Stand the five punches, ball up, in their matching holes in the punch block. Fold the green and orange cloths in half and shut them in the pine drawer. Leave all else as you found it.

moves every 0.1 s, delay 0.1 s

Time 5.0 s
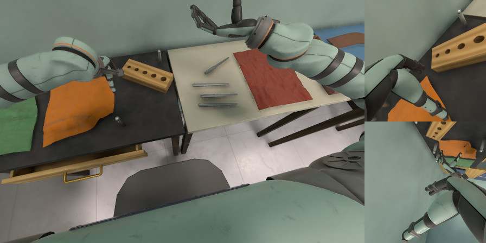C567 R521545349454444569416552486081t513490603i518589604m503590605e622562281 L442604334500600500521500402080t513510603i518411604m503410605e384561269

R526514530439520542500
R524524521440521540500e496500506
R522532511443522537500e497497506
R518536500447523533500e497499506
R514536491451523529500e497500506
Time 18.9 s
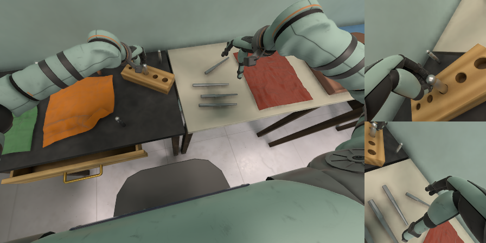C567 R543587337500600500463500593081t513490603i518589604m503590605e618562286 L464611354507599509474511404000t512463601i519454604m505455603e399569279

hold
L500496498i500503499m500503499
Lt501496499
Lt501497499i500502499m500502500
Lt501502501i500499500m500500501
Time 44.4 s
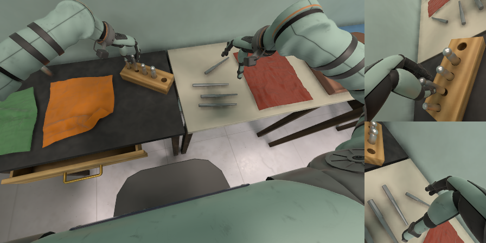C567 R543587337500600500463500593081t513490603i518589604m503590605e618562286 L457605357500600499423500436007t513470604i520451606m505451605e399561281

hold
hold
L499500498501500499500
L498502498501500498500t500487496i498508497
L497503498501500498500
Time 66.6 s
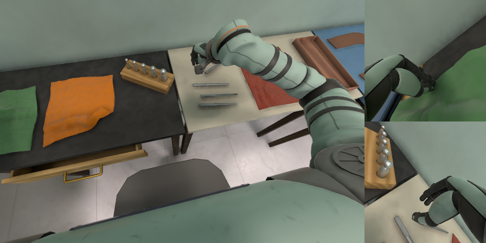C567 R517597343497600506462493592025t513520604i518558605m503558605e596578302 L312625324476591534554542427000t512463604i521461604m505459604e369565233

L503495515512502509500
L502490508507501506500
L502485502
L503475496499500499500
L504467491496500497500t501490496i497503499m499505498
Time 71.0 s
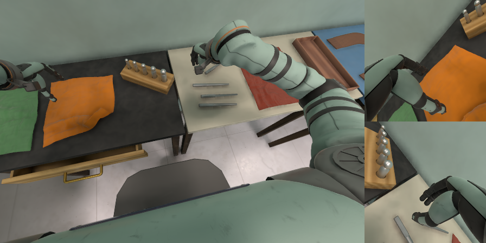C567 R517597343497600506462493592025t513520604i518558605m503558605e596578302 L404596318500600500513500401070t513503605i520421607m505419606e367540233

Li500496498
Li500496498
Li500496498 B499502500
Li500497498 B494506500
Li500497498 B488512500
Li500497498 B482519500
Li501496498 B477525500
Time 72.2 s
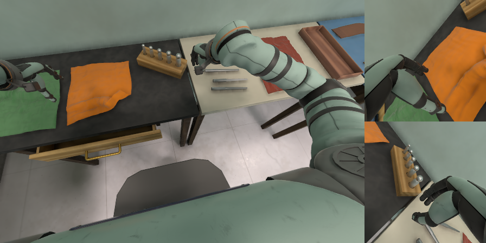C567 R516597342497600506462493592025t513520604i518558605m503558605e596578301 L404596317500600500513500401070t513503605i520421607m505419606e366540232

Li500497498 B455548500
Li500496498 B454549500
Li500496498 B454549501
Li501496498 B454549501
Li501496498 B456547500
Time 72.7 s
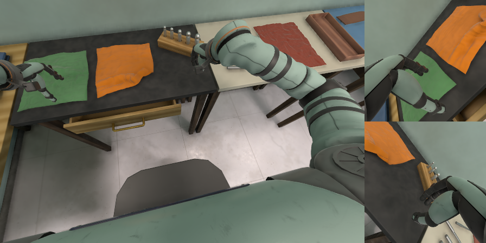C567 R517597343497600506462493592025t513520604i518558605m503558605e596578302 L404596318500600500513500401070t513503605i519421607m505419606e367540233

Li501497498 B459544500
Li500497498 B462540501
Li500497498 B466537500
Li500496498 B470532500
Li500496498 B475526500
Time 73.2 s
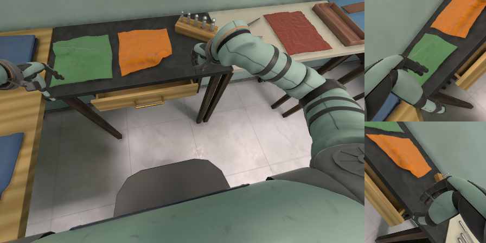C567 R517597343498600506462493592025t513520604i518558605m503558605e596578302 L404596318500600500513500401070t513503605i520422607m505419606e367540234

Li500496498 B481520500
Li500496498 B487515500
Li501496498 B493508500
Li501497498
Li501497498
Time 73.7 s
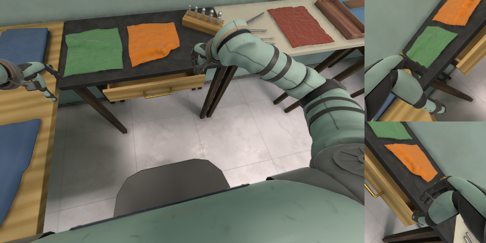C567 R517597344498600506462493592025t513520604i518558605m503558605e597578303 L405596319500600500513500401070t513503605i520421607m505419606e367540234

R502499500 Li500497498
Li500496498
Li500496498
Li500496498
Li500496498
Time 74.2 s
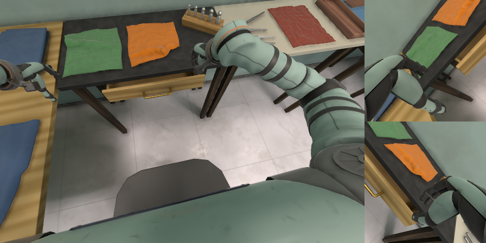C567 R516597343497600506462493592025t513520604i518558605m503558605e596578302 L404596318500600500513500401070t513503605i520421607m505419606e366540233

Li500497498
Li501497498
Li501497498
R501495498e501495501 L501495498i500496498
R501488498e503481501 L501488498i500496498e501498499
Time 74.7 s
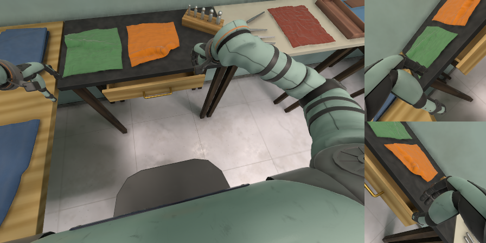C567 R516597343497600506462493592025t513520604i518558605m503558605e596578302 L404596318500600500513500401070t513503605i520422607m505419606e366540233

R501480499501500500500e504468499 L500480499501500500500i500496498e501494498
R500476499e503465497 L500477498i500496498e502491498
R500480498e501469496 L501481498i500497498e503492500
R501488499e501477497 L501488500i501497498e503496502
R501497501499500500500e501489499 L501496501499500500500i501497498e502502503
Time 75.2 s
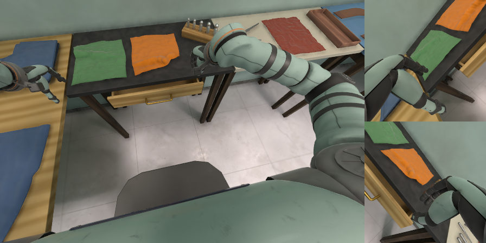C565 R515598348498600507462492592025t513520604i518558605m503558605e596572306 L403596322500600501513501401070t513503605i519421607m505419606e366545236

Re500498501 Li501496498
L500499500i500496498
Li500496498
Li500496498
R499499497 Li500497498
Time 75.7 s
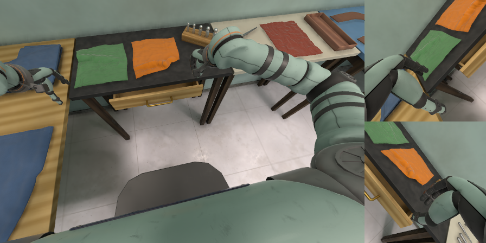C565 R515599349498600506462493592025t513520604i518558605m503558605e597571307 L403598323500600500513500401070t513503605i520421607m505419606e366547237

R494507496502501501500 Li500497498
R488516496503502502500 Li500497498
R482525494505502502500 Li501496498
R477531492507503502500 Li501496498
R475534491507503502500 Li501496498
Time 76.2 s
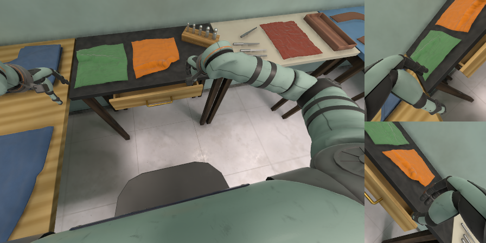C565 R510607348496599511464488593026t513520604i518558605m503558605e592578306 L403598324500600500513500401070t513503605i519422607m505419606e366547237

R474536490507503503500 Li500496498
R473536490508503503500 Li500496498
R474536490508503503500e475525490 Li500497498
R475535491507503503500 Li500497498
R476532492506503502500 Li500497498
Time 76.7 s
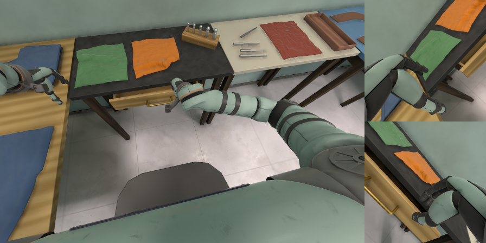C565 R495627343493597525471474592026t513520604i518558605m503558605e579595300 L403598323500600500513500401070t513503605i520421607m505419606e366547237

R481525493505502502500 Li500496498
R487518494504501502500 Li501496498
R494509497 Li501496498
R500501499 Li501496498
Li500497498
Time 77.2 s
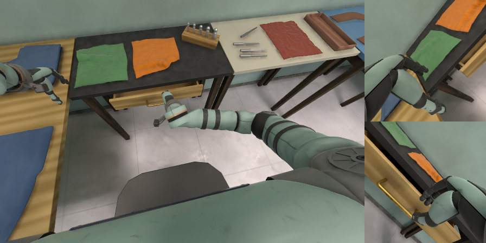C565 R485640341491594533475466591026t513520604i518558605m503558605e570603296 L403598323500600500513500401070t513503605i520421607m505419606e367547237

Li500497498
Li500497498
Li500496498
R501502501503500501500 Li500496498
R501508502507500502500 Li500496498
R501515504512500503500e498503497 Li501496498
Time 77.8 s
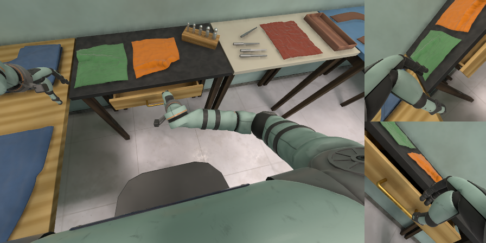C565 R485641341490593534475464590026t513520604i518558605m503558605e570603295 L403598323500600500513500401070t513503605i520421607m505419606e367547237

R501521506516500505500e495505495 Li501497498
R500524509517500505500e491507492 Li501497498
R499525510516500504500e485508493 Li500497498
R498522510512500504500 Li500496498
R499516510507500502500 Li500496498
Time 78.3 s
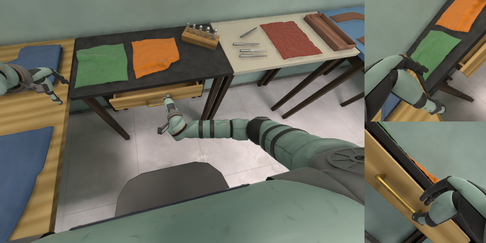C565 R485653346484579559479439576026t513520604i518558605m503558605e566606292 L403598324500600500513500401070t513503605i520422607m505419606e366547237

R499511509504500501500 Li500496498
R499508507 Li500496498
R499505504 Li500496498
R500501502 Li500497498
Li501497498
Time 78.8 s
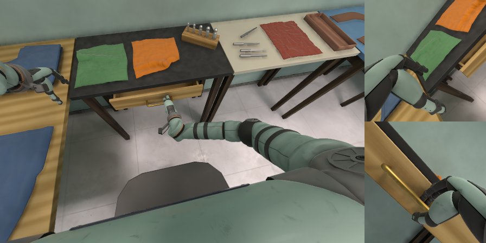C565 R483659351482574565480433572026t513520604i518558605m503558605e560608291 L403598323500600500513500401070t513503605i519421607m505419606e367547237

Li501497498
Rt500501500i500501500 Li501496498
R501498499501500500500t500505500i500496500m500496500 Li500496498
Li500496498
R501499499t500505500m500496500 Li500496498
Rt500504500i500496500m500496500 Li500497498
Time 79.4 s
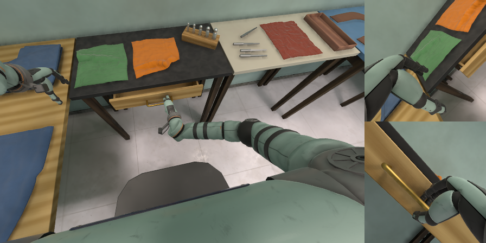C565 R483659351483574565480433571020t513523604i518556605m504556605e560608291 L403598323500600500513500401070t513503605i520421607m505419606e367547237

Rt500504500i500496500m500496500 Li500497498
Rt500504500i500496500m500495500 Li500497498
Rt500504500i500496500m500495500 Li501496498
Rt500504500i500496500m500495500 Li501496498
Rt500504500i500501500m500499500 Li501496498
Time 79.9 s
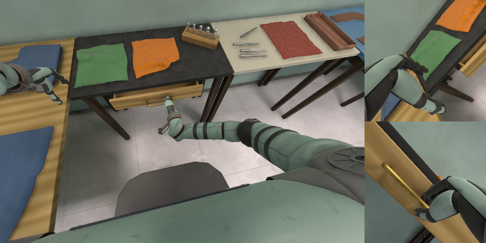C565 R483660351483574565480433571008t513529604i518551605m504550605e560608291 L403598323500600500513500401070t513503605i519421607m505419606e367547237

Rt500504500i500501500m500501500 Li500496498
Rt500504500 Li500497498
Rt500504500 Li500497498
Rt500506497i500495498m500496498 Li500497498
Rt502515493i499488496m500493497 Li500496498
Rt503524486i499482492m500489495 Li500496498
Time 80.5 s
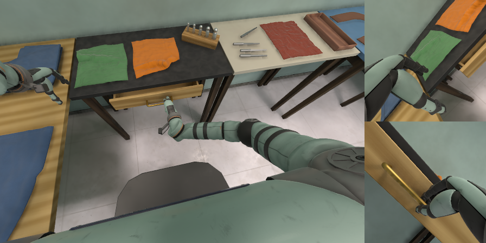C565 R483660351483574565480433571002t513536604i518551605m503549605e560608291 L403598323500600500513500401070t513503605i520422607m505419606e367547237

Rt503524487 Li501496498
Li501496498
Ri499485493m501494497 Li501496498
R502496495 Li500497498
R502496491i497485493m501494497 Li500497498
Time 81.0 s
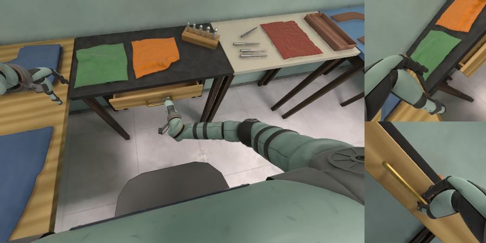C565 R484660351483574565480433571000t514539603i520547604m503545604e560608291 L403598323500600500513500401070t513503605i520421607m505419606e367547236

R502496485499499500500 Li500497498
R503495480498499500500 Li500496498
R505495470496499499500e513503494 Li500496498
R507494461492499498500e518503492 Li500496498
R508494454488499497500m501491495e521505488 Li501496498
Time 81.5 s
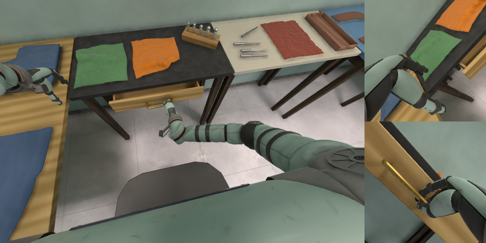C565 R486660345484577562480436574000t515541602i526550605m503547605e564609287 L403598322500600499513499401070t513503605i520421607m505419606e367547235

R509494450487498496500e520506486 Li501497498
R510495449486498496500e519506484 Li501497498
R509495449486499496500e516506483 Li500497498
R509495449486499496500e514506482 Li500496498
R509495449486498497500e512507480 Li500496498
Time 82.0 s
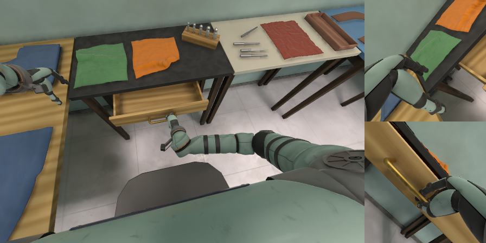C565 R490661323490591540477459588000t516543601i526551605m504547605e573612280 L403598323500600500513500401070t513503605i520421607m505419606e367547235

R508495455488498497500e510506482 Li500496498
R507495464491499497500e506505486 Li500496498
R504495475494499498500 Li500497498
R502496484 L501498498i501497498
Li501497498
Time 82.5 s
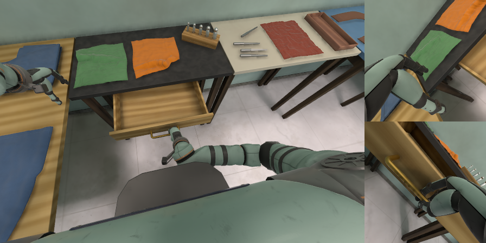C565 R494661306495598521475478594000t515544601i526551605m504546604e577614272 L403598323500600500513500401070t513503605i519421607m505419606e367547236

Li500496498
R501498498500500500500 Li500496498
Li500496498
Ri491484494m500494498 Li500496498
Li500497498
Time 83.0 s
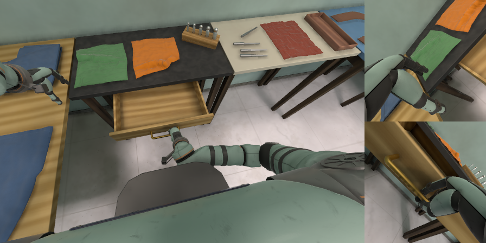C565 R494661306495598520476479595000t515544601i526549604m504544603e577615273 L403598323500600500513500401070t513503605i520421607m505419606e367547236

Li501497498
Ri497481492m501493497 Li501497498
Li501496498
R501498499 Li500496498
Rt502515490 Li500496498
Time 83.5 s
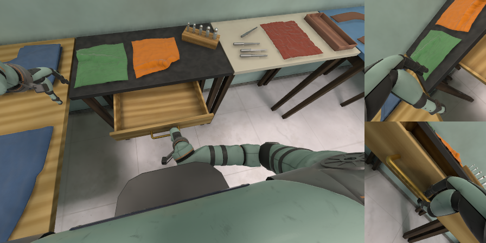C565 R494661306495598520475479595000t514545600i520550605m504544604e577615273 L403598323500600500513500401070t513503605i520422607m505419606e367547237

Ri497484493 Li500496498
R501498498500500500500t502514489i497485493 Li500496498
R501499499t501515490i496486494 Li500497498
Rt500514490i495488495 Li500497498
Rt500515491i495489496m500497498 Li501497498
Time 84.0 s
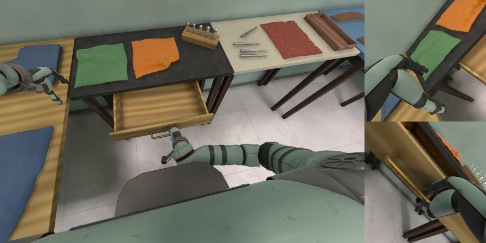C565 R494662307495598520476480595000t515545599i523547604m504542603e577615273 L403598323500600500513500401070t513503605i519421607m505419606e366547237

Li501496498
Rt500514492 Li501496498
R501496496t500506496i499494498m500498499 L505500504i500496498
R501493492501498501500t500498499i501500500m500499500 L510504511500501500500i500496498
R501493491t500497500i501500500m501500500 L517509520501502500500i500497498
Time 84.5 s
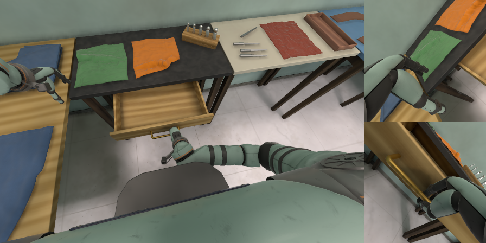C565 R494661306495598520475479595000t514545599i521550605m504544604e577615273 L404599325500600500513500401070t513503605i520421607m505419606e367548238

R501493492t499497500i501499499m500499499 L523513527501502501500i500497498
R500487493t500497500i501498499m500499498 L526515530501502501500i500497498
R500477494t500497501i500497499m500499498 L527515532501503500500i500496498
R499462496501499500500t499486503i499502498m500506497e502498502 L527516533501503500500i501496498
R500450498501498500500t499482505i496502498m500503496e500498504 L528516533501503500500i501496498
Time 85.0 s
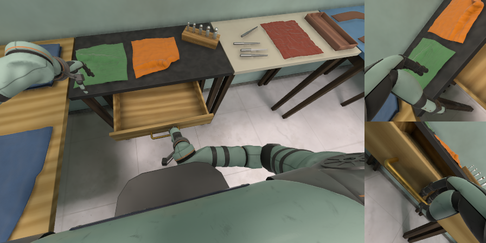C565 R494656304495598519474480594005t514540599i524558606m504557608e578615271 L417608341500600500508500400070t513503605i519421607m505419606e374561254

R500454511499495499500t499484504i495504499e501494514 L528516533502503500500i501496498
R499462528497490498500t500490503i496501501m499503501e502486531 L528518536i500497498
R497468539496487498500t500495501e503477542 L527519538501502500500i500497498
R497472543495486497500e504471545 L527519537501503500500i500497498
R497472543495486497500t500498500i499499500e504466544 L526516533502503500500i500496498
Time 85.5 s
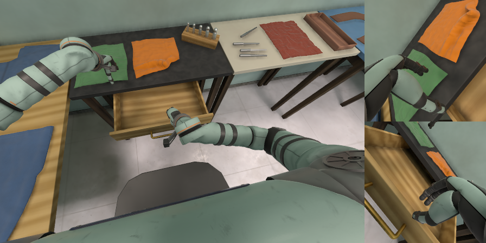C565 R493635318495599513458486590025t513522604i519559605m503558605e579609284 L431618362500600500504500400070t513503605i520422607m505419606e390570274

R497472541495486497500 L524514530502503501500i500496498
R496474542495486498500 L520511524i500496498
R495479545495488498500 L514508517501501500500i501496498
R493484547496490498500 L508504510501501500500i501497498
R492490547498492499500 Li501497498
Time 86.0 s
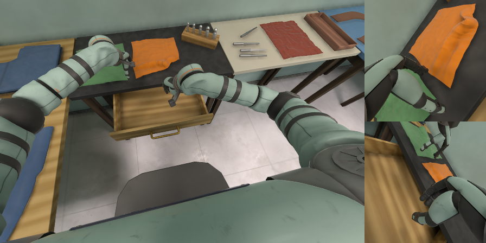C565 R490622343499600503436497577026t513520604i518559605m503558605e578590305 L442626376500600501500501400070t513503605i520421607m505419606e408573285

R491496545499494499500 Li500497498
R491502542499497499500 Li500496498
R492505534500499500500 Li500496498
R495505524 Li500496498
R497503513 Li500496498
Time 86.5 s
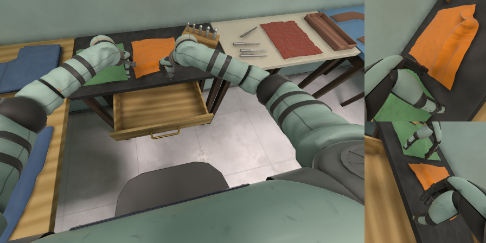C565 R486622365500600500430500572026t513520604i518559605m503558605e568581313 L442626376500600502499502400070t513503605i520421607m505419606e410573286

Li500496498
R500500499 Li500497498
Li501497498
Li501497498
Li501496498
Li500496498
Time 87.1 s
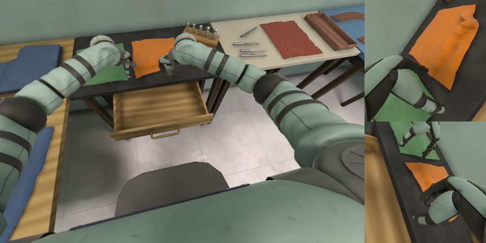C565 R485623368500600500430500572026t513520604i518559605m503558605e566581314 L442626376500600502499502400070t513503605i520421607m505419606e409573286

R500498498 Li500496498
Li500496498
Li500497498
Li500497498
Li500497498
Li501496498 B501500500
Li501496498 B509498500
R500499499 Li501496498 B521495500
Li500496498 B534492500
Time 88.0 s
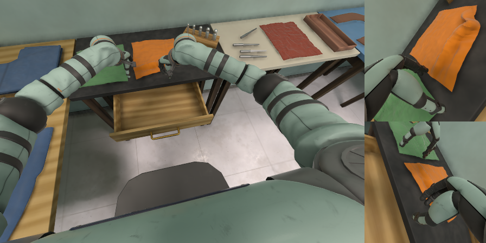C564 R485623369500600501430499572026t513520604i518559605m503558605e566581315 L442625377500600503499503400070t513503605i520421607m505419606e410574287

Li500497498 B543489501
Li500497498 B548488501
Li500497498 B548488500
Li500496498 B543490500
Li500496498 B534492501
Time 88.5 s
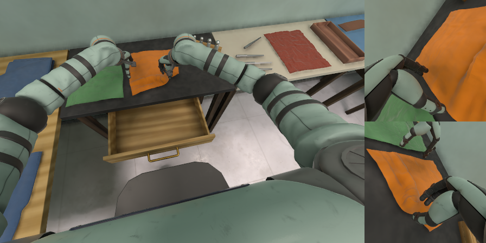C565 R485624367500600500431500572026t513520604i518559605m503558605e565581310 L442627376500600501499501400070t513503605i520422607m505419606e410573282

Li501496498 B521495500
Li501496498
Li501496498
Li500497498
Li500497498
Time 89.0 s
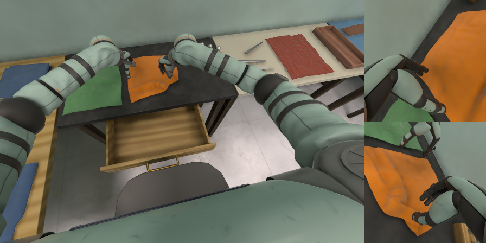C565 R485623367500600501430499572026t513520604i518559605m503558605e566581314 L442625376499600502499502400070t513503605i520421607m505419606e409573285

Li500497498
Li500496498
Li500496498
Li500496498
Li501496498
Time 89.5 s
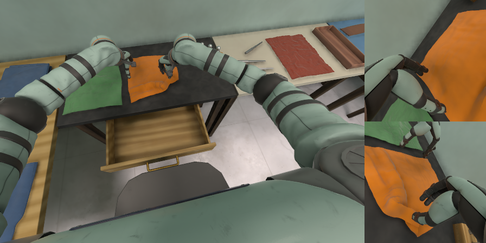C565 R485624367500600500431500572026t513520604i518559605m503558605e566581313 L442626376500600502499502400070t513503605i519421607m505419606e410573285

Li501497498
Rt500503500i500496500m500497500 Li501497498
Rt500505500i500495500m500495500 Li500497498
Ri500495500m500495500 Li500496498
Rt500504500i500494500m500495500 Li500496498
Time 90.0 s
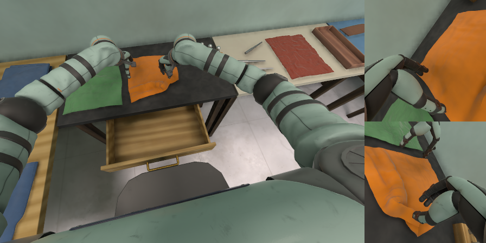C565 R485624368500600500431500572019t513523604i518555605m503555605e566581314 L442626376500600502499502400070t513503605i520422607m505419606e409573286

Rt500504500i500495500m500495500 Li500496498
Rt500504500i500494500m500495500 Li500496498
Rt500504500i500494500m500495500 Li500497498
Rt500504500i500494500m500495500 Li501497498
Rt500504500i500494500m500495500 Li501497498
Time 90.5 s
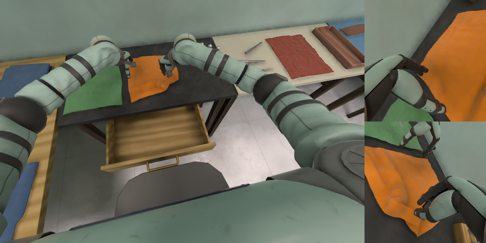C565 R485623368500600500431500572006t513529604i518547606m503548605e566581314 L442626376500600502499502400070t513503605i519421607m505419606e409573286

Rt500505500m500495500 Li500496498
Rt500505500 Li500496498
Rt500505500 Li500496498
R501500500t500504499i500496499m500498499 L500500498i500496498
R504509504500501500500t501510496i499492497m500496498 L501506497i500497498
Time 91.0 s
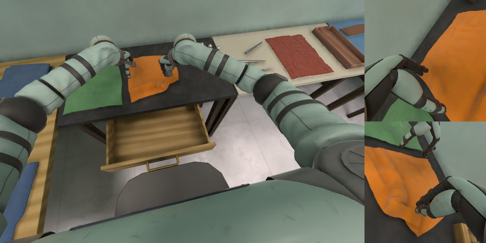C565 R485624368500600500430500572000t513534605i518543606m503542605e566581314 L442626376500600502499502400070t513503605i520421607m505419606e409573286

R507518507500502500500t501508497i499493498m500497499 L503513496i501497498
R506523507500502500500t500503499i499497499m500499500 L503518496500499500500i501497498
R504523505500502500500t501503499i500498499 L501519496i501496498
R502518501 L501515497i500496498
R502511498t501508497i499492497m501497499 L500510498i500496498
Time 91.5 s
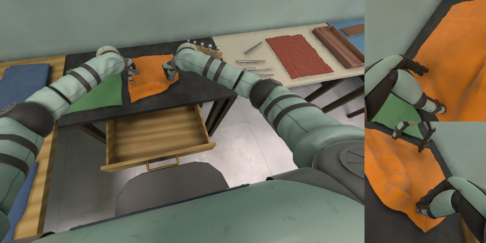C565 R488635371500600500433500574000t512534605i518541605m503541605e564584312 L443635375500600502500502400070t513503605i520421607m505419606e411577285

R504506492t502517493i498489495m501495497 L500506498i500496498
R507503486t503522490i498485493m501493496 L500502499i500496498
R511502479 L500501499i500494498
R513502476i496490495 Li500496498
R514501475i497489494 Li501496498
